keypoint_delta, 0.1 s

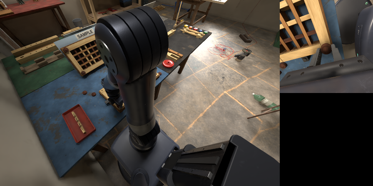R -140 594 312, 0 100 0, 74 0 -67, 33. Base. Head -46 56. Camera 664, 0 83 56, 100 0 0

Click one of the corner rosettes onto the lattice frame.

R500504500509501491490501508 B500500500
